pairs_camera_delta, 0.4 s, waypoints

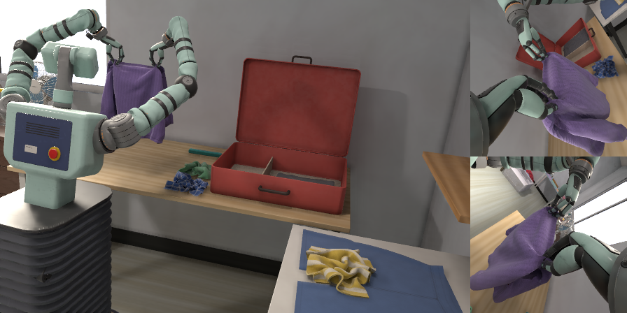R -336 -392 1861, -7 88 47, -92 -24 30, 0, tips 10 36 103, 17 47 105, 3 50 105. L -517 -408 1861, -8 88 47, -95 8 -30, 1, tips 14 -36 103, 23 -48 105, 4 -51 106. Base. Camera 748, 8 -95 -31

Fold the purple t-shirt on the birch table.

R: position x=-1 y=-1 z=-1 rotation rx=+0.1 ry=+0.1 rz=-0.1 grip=-1 thumb thumb_x=+7 thumb_y=+24 thumb_z=-13 index index_x=+0 index_y=-18 index_z=-8 middle middle_x=+1 middle_y=-10 middle_z=-5 | L: position x=-1 y=-1 z=-1 rotation rx=+0.1 ry=-0.1 rz=+0.0 grip=-1 thumb thumb_x=+3 thumb_y=-23 thumb_z=-12 index index_x=-6 index_y=+15 index_z=-7 middle middle_x=+0 middle_y=+11 middle_z=-5 | base forward=-45 left=+87 turn_left=+2.3
